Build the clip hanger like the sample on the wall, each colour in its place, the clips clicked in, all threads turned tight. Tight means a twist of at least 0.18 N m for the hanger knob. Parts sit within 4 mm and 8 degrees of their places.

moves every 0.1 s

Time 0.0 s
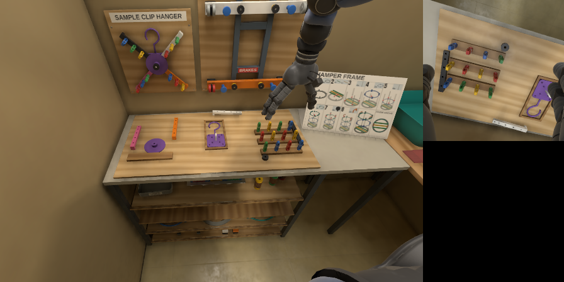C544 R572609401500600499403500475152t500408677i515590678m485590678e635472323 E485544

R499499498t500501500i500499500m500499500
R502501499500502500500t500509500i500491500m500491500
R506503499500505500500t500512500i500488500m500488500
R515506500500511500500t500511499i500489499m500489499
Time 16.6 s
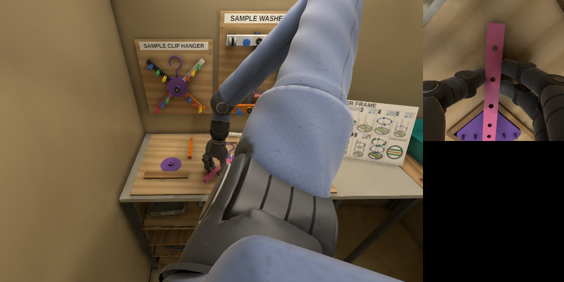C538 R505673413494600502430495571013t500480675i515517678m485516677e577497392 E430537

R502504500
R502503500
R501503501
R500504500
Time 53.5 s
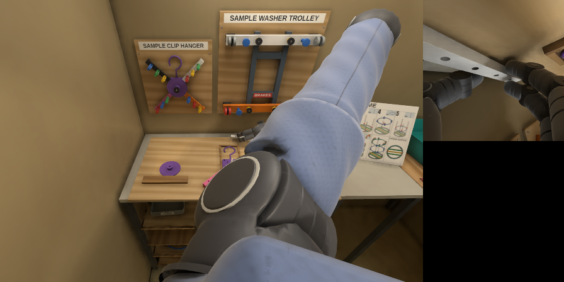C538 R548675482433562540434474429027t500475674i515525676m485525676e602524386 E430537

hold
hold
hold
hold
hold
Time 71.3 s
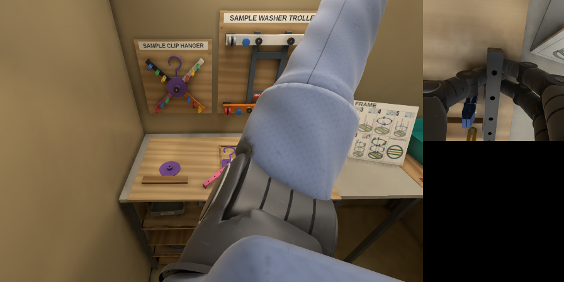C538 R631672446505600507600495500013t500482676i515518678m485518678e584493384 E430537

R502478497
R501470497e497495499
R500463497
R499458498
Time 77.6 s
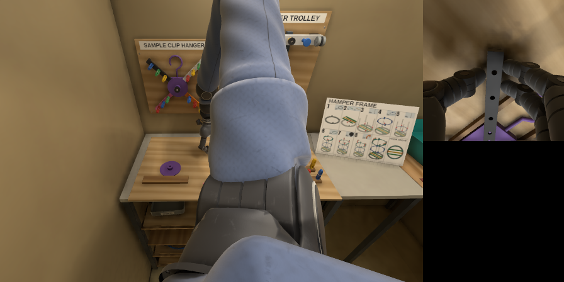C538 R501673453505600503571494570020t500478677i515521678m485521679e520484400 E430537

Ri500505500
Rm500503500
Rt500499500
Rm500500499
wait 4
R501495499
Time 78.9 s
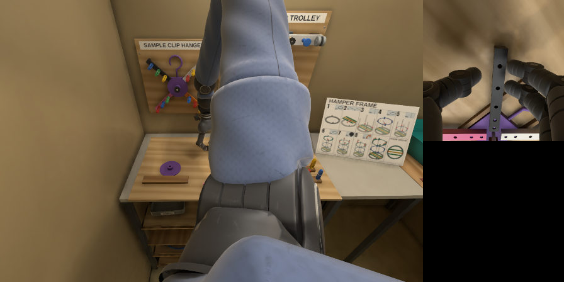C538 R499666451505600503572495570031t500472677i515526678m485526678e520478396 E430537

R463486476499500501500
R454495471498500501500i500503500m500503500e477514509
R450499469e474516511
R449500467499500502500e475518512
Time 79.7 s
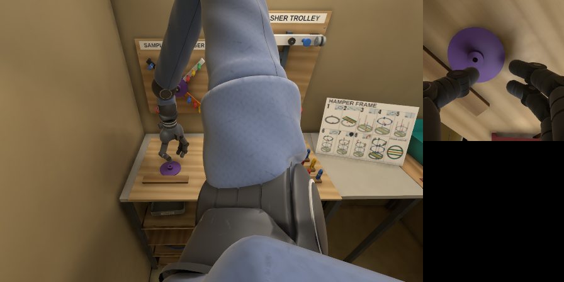C538 R459662427501600500571499570037t500469677i515530678m485529678e505476394 E430537

R474502483499500502500e481520512
R486502490
R496501495
hold
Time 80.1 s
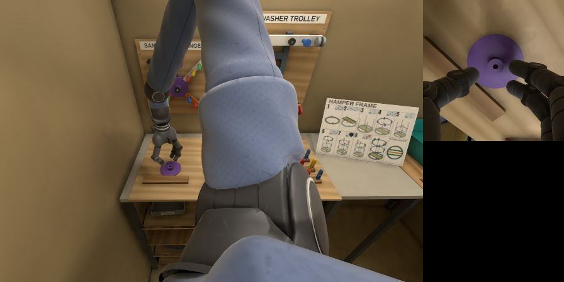C538 R451664423500600499571501570037t500469677i515530678m485530678e502477395 E430537

hold
R501507499
R501515499
R502522499
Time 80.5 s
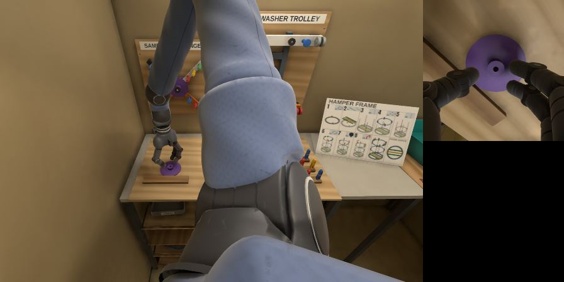C538 R451668423500600499571501570037t500469677i515530678m485530678e501480397 E430537

R501524499t500505500i500496500m500496500
R501519498501501501500t500506500i500495500
R501510497t500506500i500495500m500496500
R501503498t500506500i500495500m500496500
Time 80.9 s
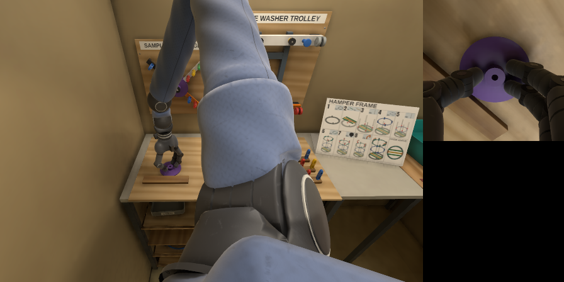C538 R451675423499600500572501569028t500475677i515525678m485526678e500486400 E430537

R501503498t500506500i500495500m500496500
Rt500506500i500495500m500496500
Rt500506499i500495500m500496500
Rt500506499i500495500m500496500
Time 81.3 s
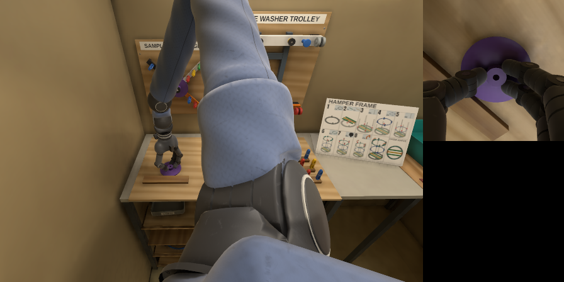C538 R451675423499600499572501569017t500480677i515519678m485521678e500486401 E430537

Rt500501500i500500501m500496501
Rt500502499i500499500m500500501
Rt500507498i500496499m500497499
R501502499t500512495i500493497m500495497
R501500499t500513495i500492497m500493497
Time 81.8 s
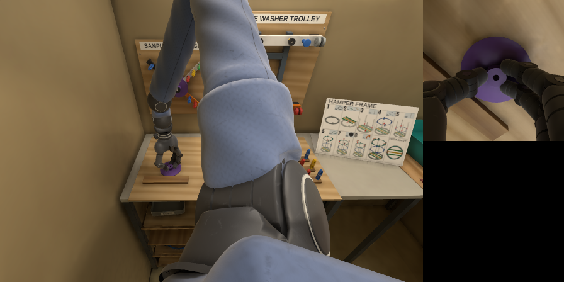C538 R451675423499600499572501569015t500481676i515518678m485520677e500486401 E430537

R501494500t500512495i500492497
R501486500m500492498
R502477499
R504470499
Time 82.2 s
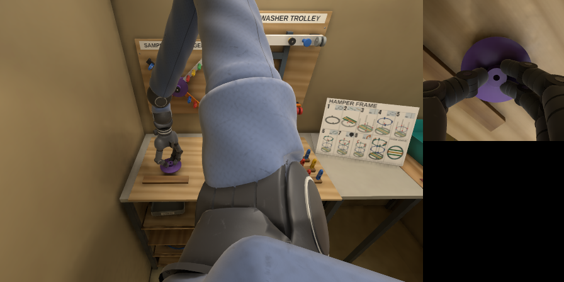C538 R452668423499600500572501569015t500482676i515518678m485520677e502482398 E430537

R511468499e505490494
R520471500500501500500e509491494
R532478500500502500500
R543485501499503499500
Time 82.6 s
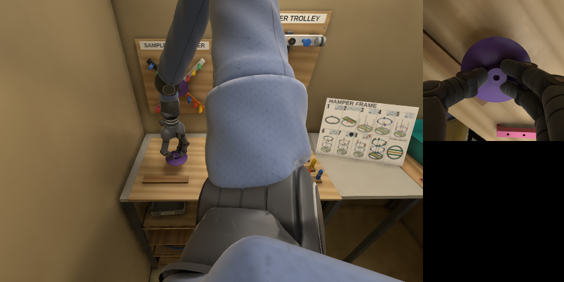C538 R463656424499600500573501568015t500482676i515518678m485520677e511471392 E430537

R553492501499503499500
R558498501500504499500e523506505
R560500500500504500500e521507505
R561500501500504499500e520507505
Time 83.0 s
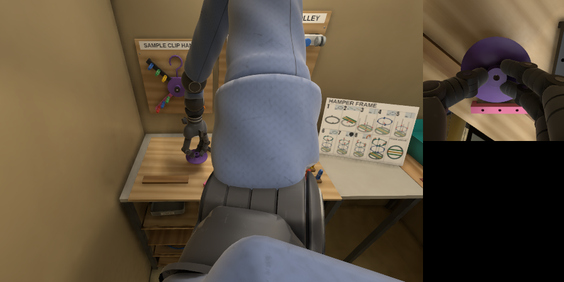C538 R487655425498600499577502563015t500482676i515518678m485520678e524467387 E430537

R561500501501504499500e520508505
R561500501501504499500e519509506
R559500501500503499500e516510507
R555501501500503499500e514512508
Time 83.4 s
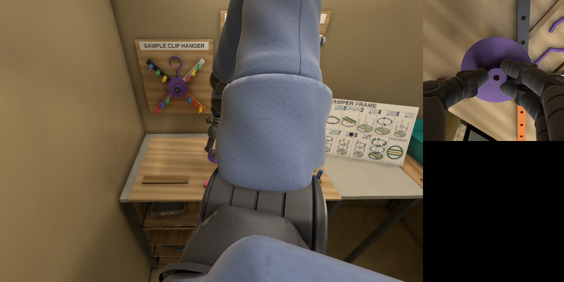C538 R513656425499600499581501559015t500482676i515518678m485520678e535464384 E430537

R547502501500503499500e511514510
R536502500500502500500e507515512
R524503500e503517514
R514503499500501499500
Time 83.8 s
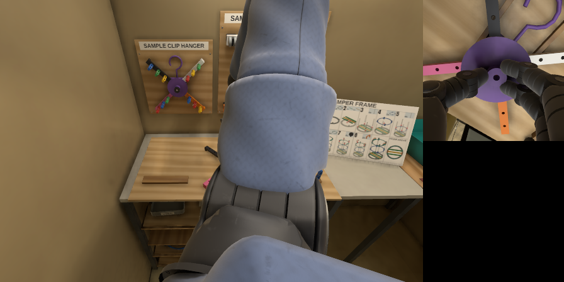C538 R526657426498600499582502557015t500482676i515518678m485520678e540464383 E430537

R506501499
hold
hold
R501500498
hold
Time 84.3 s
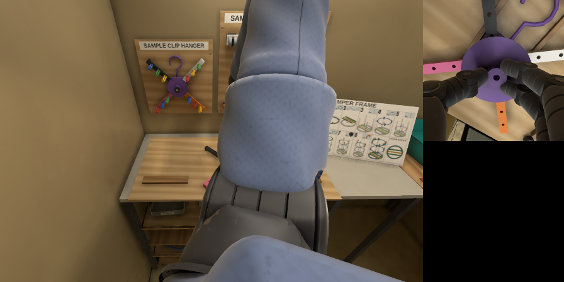C538 R527657426499600499583501556015t500482676i515518678m485520678e540464383 E430537

hold
R501500499
hold
R501500499
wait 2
R500502499501500500500
R500506499
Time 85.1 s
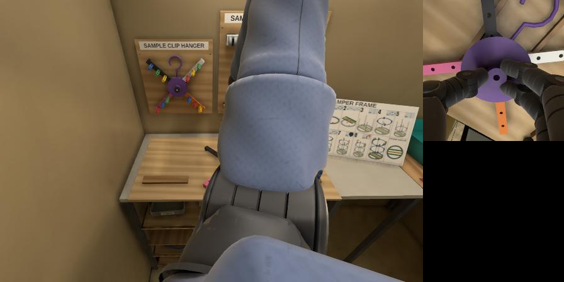C538 R527658426499600500583501556015t500482676i515518678m485520678e540464383 E430537

R500509498
R500510498
R500508499
R500505499
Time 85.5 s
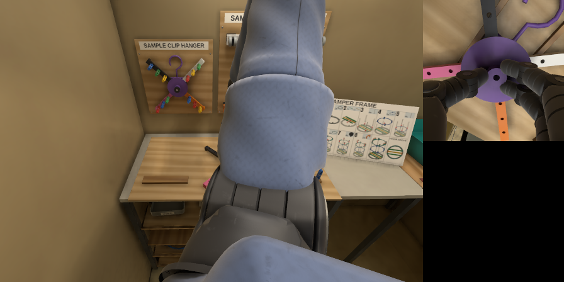C538 R527661426499600500583501556015t500482676i515518678m485520678e541468386 E430537

R501502498
R501501498
hold
hold
R501503499
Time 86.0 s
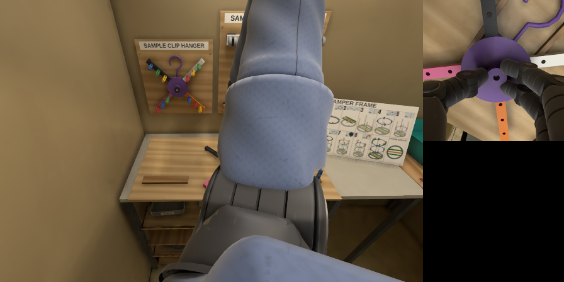C538 R527662426499600500583501556014t500482676i515518678m485520678e541468386 E430537

R501507499
R500511498
R500512499
R501510499
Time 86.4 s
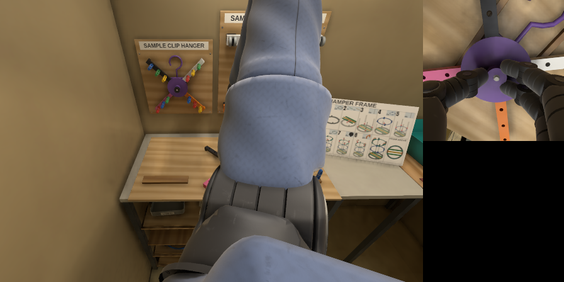C538 R527667426499600500583501556014t500482676i515518678m485520678e541472389 E430537

R501506499501500500500
R501502498t500510497m500491497
hold
hold
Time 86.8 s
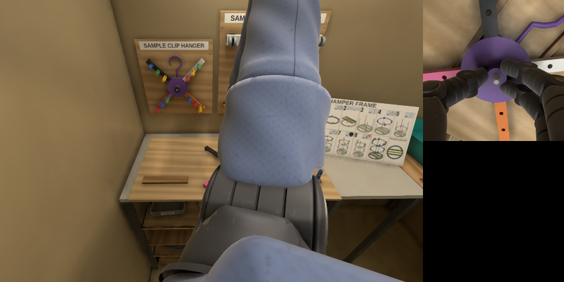C538 R527668426500600500583500556014t500482676i515518678m485520677e541473390 E430537

hold
Rt500505498i500496498m500496498
Rt500500499i500499500m500499500
Rt500498500i500501500m500501500
Rt500497500i500503500m500503500
Rt500497500i500504500m500504500
Rt500491500i500509500m500509500
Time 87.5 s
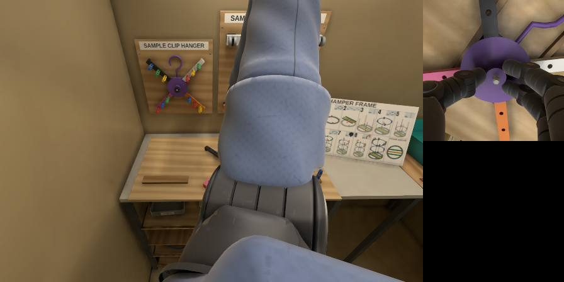C538 R527668426499600500583500556020t500479676i515521678m485523678e541473390 E430537

Rt500487500i500509500m500510500
Rt500487500
Rt500493500m500506501
Rt500499500
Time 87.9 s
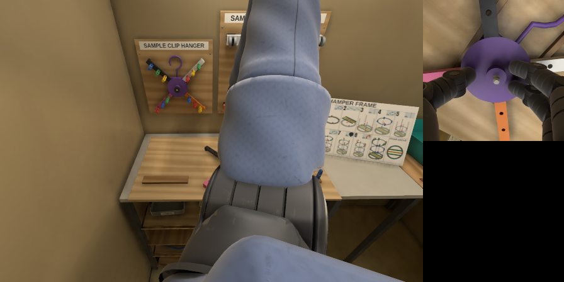C538 R527668426499600500583500556043t500465676i515530678m485532678e541473390 E430537

Rt500503500m500503501
hold
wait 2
R501498499
R501494499
